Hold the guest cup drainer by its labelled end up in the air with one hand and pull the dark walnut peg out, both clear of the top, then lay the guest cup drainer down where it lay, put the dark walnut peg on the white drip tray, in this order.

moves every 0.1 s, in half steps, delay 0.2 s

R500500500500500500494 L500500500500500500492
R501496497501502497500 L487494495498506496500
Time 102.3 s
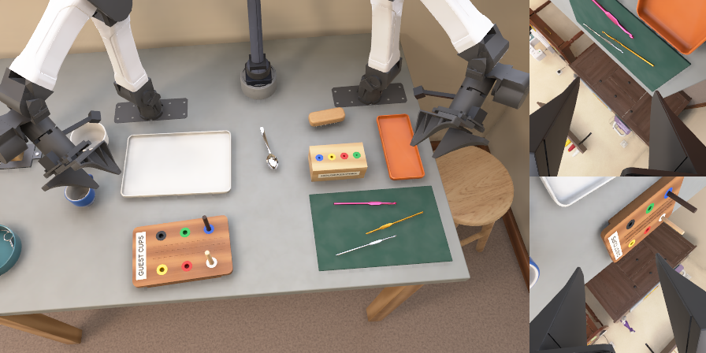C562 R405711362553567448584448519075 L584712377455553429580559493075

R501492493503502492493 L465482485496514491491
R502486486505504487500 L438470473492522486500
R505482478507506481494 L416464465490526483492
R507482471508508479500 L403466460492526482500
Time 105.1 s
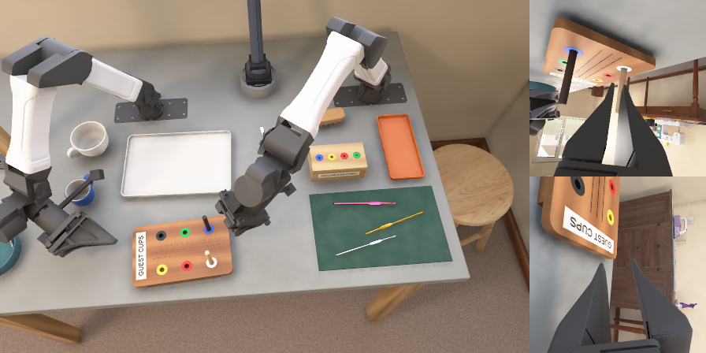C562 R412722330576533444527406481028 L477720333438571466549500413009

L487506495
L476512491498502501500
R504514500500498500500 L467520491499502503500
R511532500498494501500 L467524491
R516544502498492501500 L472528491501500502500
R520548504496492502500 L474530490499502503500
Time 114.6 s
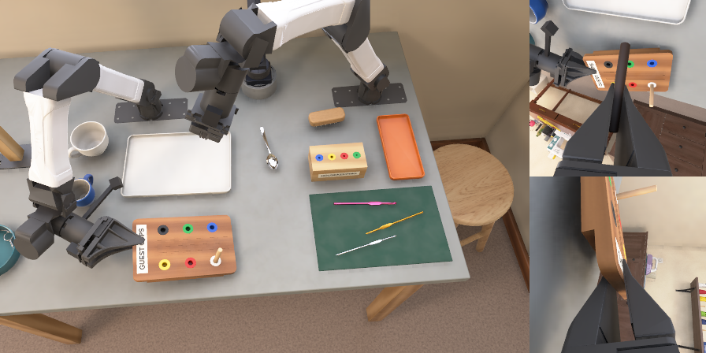C562 R427723330587523457529405509011 L462685373457585468590536476008

R497504499507502501508 L471552533533480496500
R496510500513504501500 L472552530532478494500
R497518497518504501512 L470552531532478494500
R495524494521506502500 L472552530532478494500
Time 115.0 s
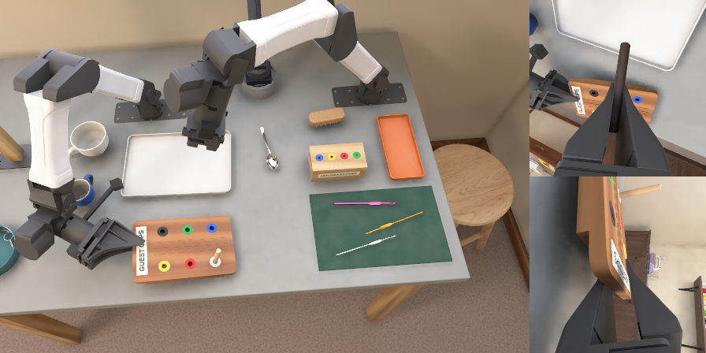C562 R427724330586525456531405507018 L456696380463592484593537500008

R494524492519508503504 L475552527532478494500
R495524494515508509500 L478552525532478492500
R495522494512508512500 L481552522532478492500
R484514498507510510500 L483548521531478491500
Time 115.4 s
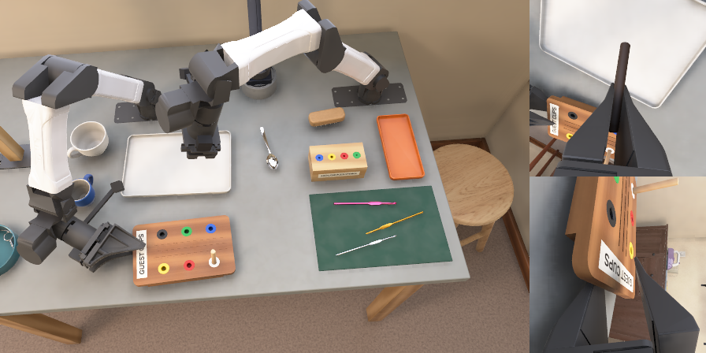C562 R425730329584533456533406493034 L451706385468595499593531521008

R476506504503512503500 L481546522531478491500
R471502509502510499500 L485544516531476491500
R463502510500510500500 L486544517531478491500
R458502510500512500500 L491540513526480490500
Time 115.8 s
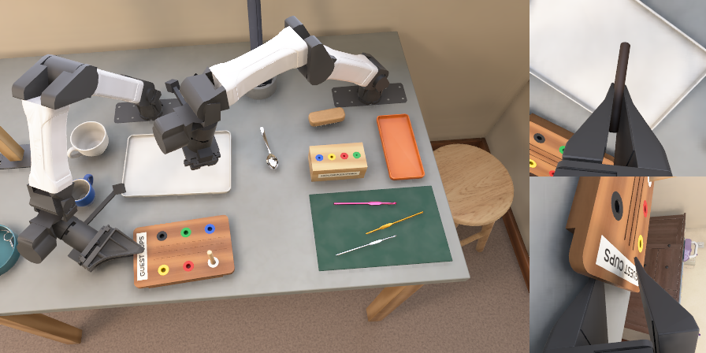C562 R423733328579540453538409486034 L448715389472595514589520541008

R460496509501512502500 L495536509524482489500
R465476500501512502500 L498534505518484492500
R467450491501512502531 L499532503514490496500
R477430484 L501524502507494497500
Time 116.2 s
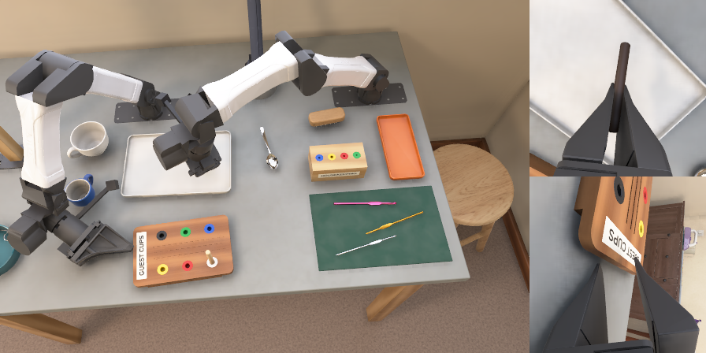C562 R416733330576539448536408483034 L446723392476593527583506555008

R487422482498504501539
R493430485498504501500
R493446490
R495470494
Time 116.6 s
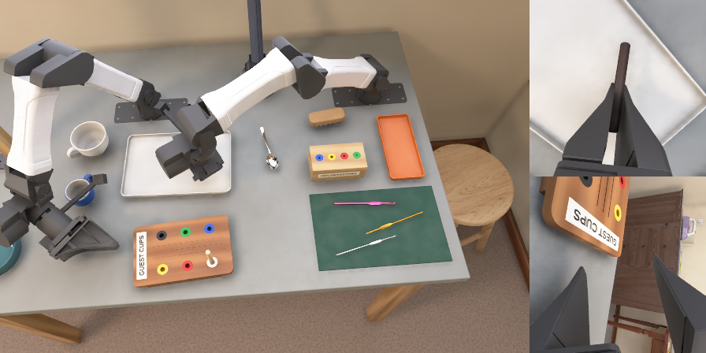C562 R412722328573539444535408481075 L445727392476592531581501559008

R496484495
hold
hold
L499516498500500500509
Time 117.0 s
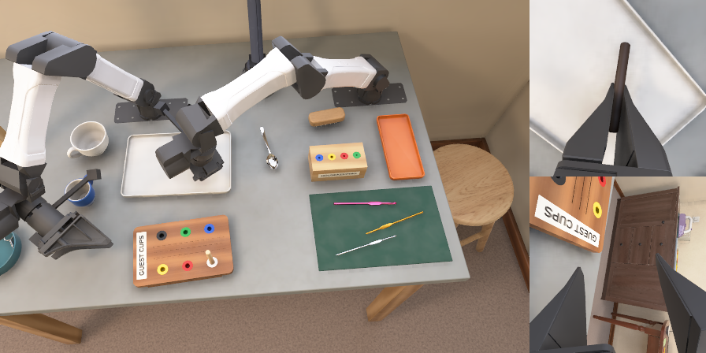C562 R412715326573539443535408481075 L445727392476592531581501559008

L500528496
L505534491
L502532495
L502532495502500499509
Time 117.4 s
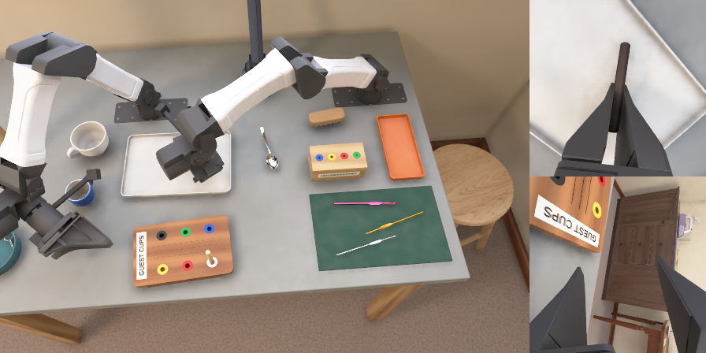C562 R412715326573539443535408481075 L445729392476592531581501559009

L502528495
L500528496500500500500
L501524497500500500511
hold
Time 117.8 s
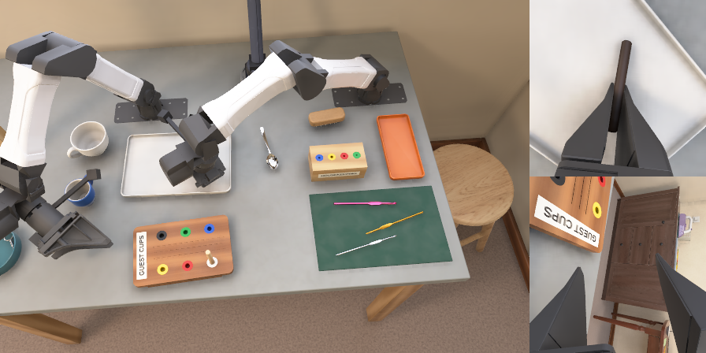C562 R412715326573539443535408481075 L446733391476592532581500559009

L504516500
L505496502498500496500
L510470502497500499526
L518434501493498510500
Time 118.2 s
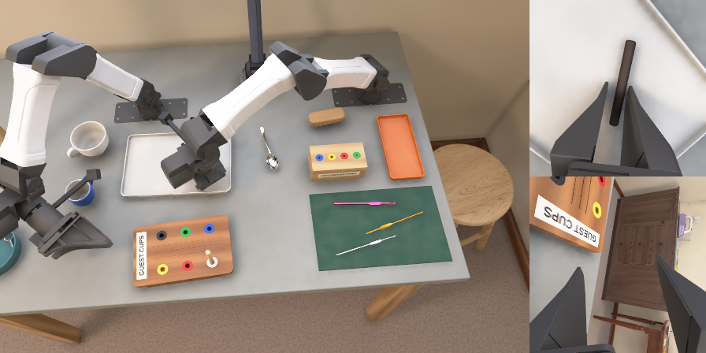C562 R412715326573539443535408481075 L445734391475591532581501559020

L522408501489500520528
L530400508488500523500
L531414510488500523506
L531440515493500519500
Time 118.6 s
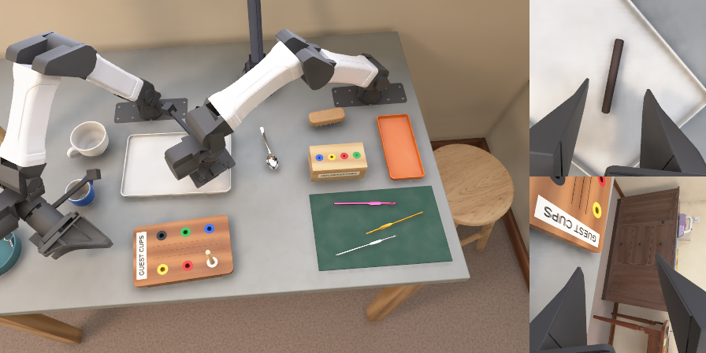C562 R412715326573539443535408481075 L449725392471591530580506559068

L525464513497500512500
L516484506
L508492503
hold
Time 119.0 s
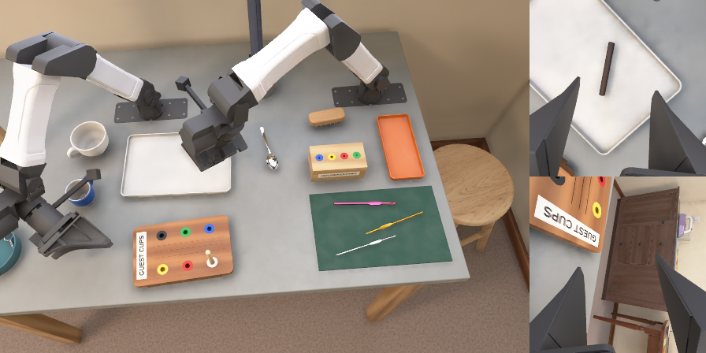C562 R412715326573539443535408481075 L454712394460588524579520559074

hold
hold
hold
hold
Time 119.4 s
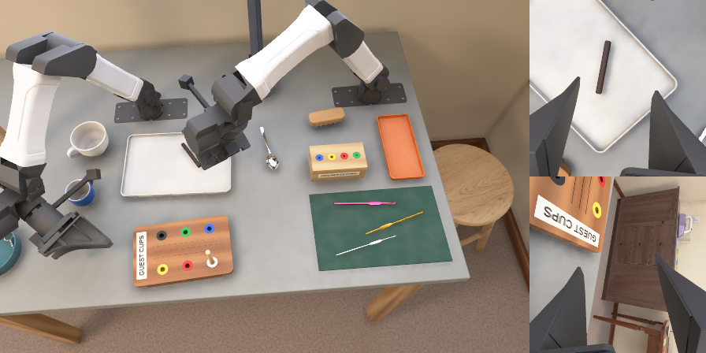C562 R412715326573539443535408481075 L455712395460588525579519559074

hold
hold
hold
hold
